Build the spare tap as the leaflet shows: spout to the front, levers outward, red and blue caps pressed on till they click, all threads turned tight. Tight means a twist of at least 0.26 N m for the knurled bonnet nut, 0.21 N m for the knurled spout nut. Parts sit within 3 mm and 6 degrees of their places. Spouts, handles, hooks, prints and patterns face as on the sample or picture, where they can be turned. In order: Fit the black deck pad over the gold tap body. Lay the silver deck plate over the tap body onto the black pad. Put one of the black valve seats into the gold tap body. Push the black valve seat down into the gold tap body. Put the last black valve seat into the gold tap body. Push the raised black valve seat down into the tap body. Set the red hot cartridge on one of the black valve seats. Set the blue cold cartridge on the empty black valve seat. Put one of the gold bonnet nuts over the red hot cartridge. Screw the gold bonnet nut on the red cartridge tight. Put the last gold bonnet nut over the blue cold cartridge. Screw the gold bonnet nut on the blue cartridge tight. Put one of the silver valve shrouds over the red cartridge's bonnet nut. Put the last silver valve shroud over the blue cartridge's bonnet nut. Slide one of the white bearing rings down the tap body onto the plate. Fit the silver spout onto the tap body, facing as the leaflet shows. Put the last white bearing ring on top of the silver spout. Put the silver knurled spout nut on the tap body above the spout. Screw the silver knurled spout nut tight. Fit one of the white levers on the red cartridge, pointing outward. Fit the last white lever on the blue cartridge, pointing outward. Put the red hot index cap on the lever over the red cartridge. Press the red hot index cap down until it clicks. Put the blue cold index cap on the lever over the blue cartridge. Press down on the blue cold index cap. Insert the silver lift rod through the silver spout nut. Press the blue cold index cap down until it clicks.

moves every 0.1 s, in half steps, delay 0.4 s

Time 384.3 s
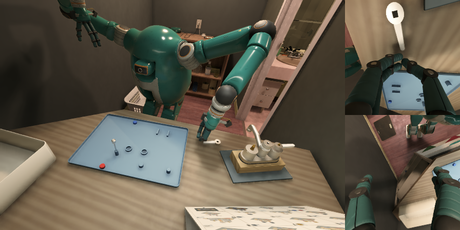C538 R397563468501600499583498444126t500425646i512574647m488574647e355535522 L543630370479598504483500401000t500506645i512493646m488492646e593531417

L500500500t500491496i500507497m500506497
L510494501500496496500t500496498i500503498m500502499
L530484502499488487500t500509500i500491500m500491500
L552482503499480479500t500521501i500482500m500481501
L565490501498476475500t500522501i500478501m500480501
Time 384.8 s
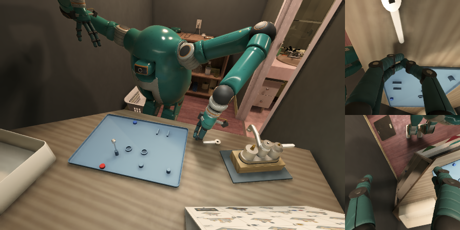C538 R397562468501600499583498444126t500425646i512574647m488574647e355535522 L540630370477597504481500402000t500504645i512496646m488495646e593532416

L571498500499476477500t500517501m500485501
L572504497500482481500t500509500i500491500m500492500
L561510499500488488500
L545516500
L525514498499500498500
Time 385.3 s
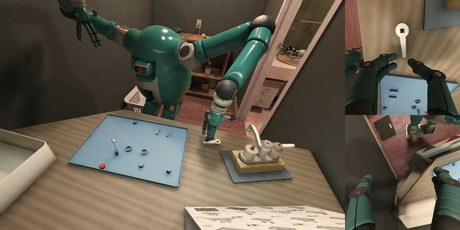C538 R397562468501600499583498444126t500425646i512574647m488574647e355535522 L552627371493600501496500400027t500522646i512478647m488478647e593527420

hold
hold
hold
hold
hold
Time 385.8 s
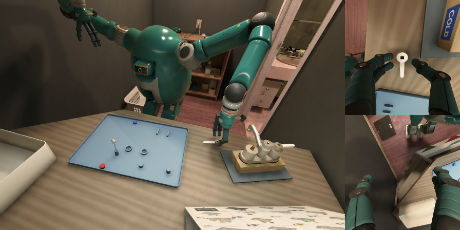C538 R397563468501600499583498444126t500425646i512574647m488574647e355535522 L564630370500600500503500400039t500529645i512473646m488473647e592525422

hold
L501512502500496500500
L501524502500492500500
L501528502500492500500
L500524500
L500514500500500500500
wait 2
